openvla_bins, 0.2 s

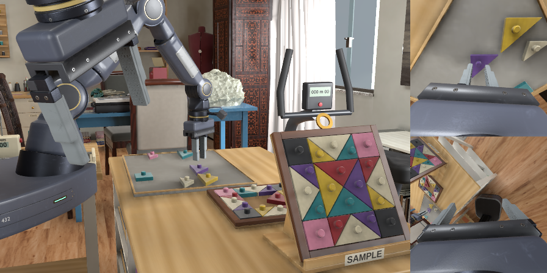R -103 -17 470, 19 84 51, -41 54 -74, 110. L -19 65 1431, 1 98 19, -59 16 -80, 28. Base. Camera 1197, -1 -98 -19

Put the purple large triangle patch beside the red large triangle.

128 128 128 128 128 128 255 127 142 130 129 128 129 65 128 128 128
